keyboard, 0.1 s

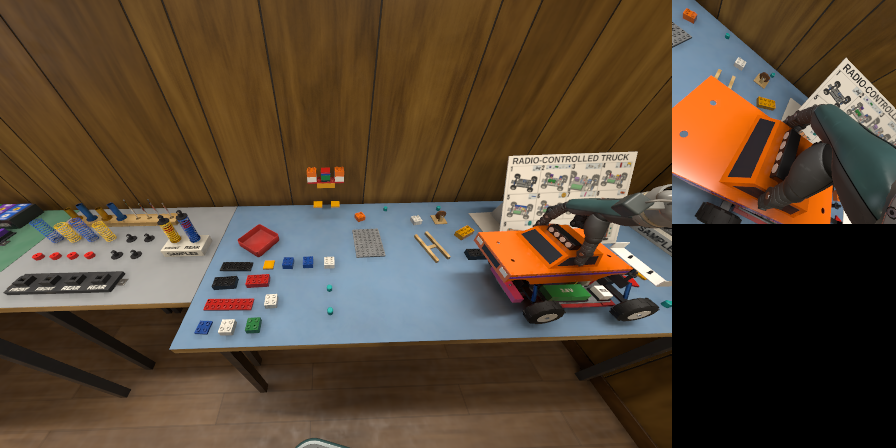R 489 360 337, 0 100 0, -6 0 100, 89, tips 15 -5 125, 23 100 126, 6 99 125, -10 42 56, -22 42 51. Base. Camera 1396, 0 67 74, 100 0 0

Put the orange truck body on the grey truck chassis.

> d22 r1 w1 x15
